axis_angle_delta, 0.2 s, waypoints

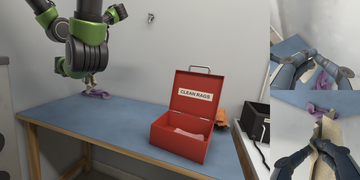R 520 140 227, 85 36 -39, -49 83 -29, 0, tips 0 -9 145, 12 5 148, -12 4 147. L 563 197 448, -35 68 -65, 72 63 28, 0, tips 0 7 145, 12 -4 147, -12 -3 147. Base. Camera -257 -481 397, 89 38 -25, 41 -91 7

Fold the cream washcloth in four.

right position: -0.4 -1.6 1.0; rotation: -0.06 -0.56 0.83 4.9; thumb: 0.0 2.6 -1.5; index: 0.0 -2.3 -1.3; middle: 0.0 -2.0 -1.1
left position: -0.4 -0.1 0.5; rotation: -0.58 -0.75 -0.32 5.5; gripper: 0.1; thumb: 0.0 -2.5 -1.5; index: 0.0 2.0 -1.1; middle: 0.0 2.1 -1.2
base: 0.0 0.0 0.0
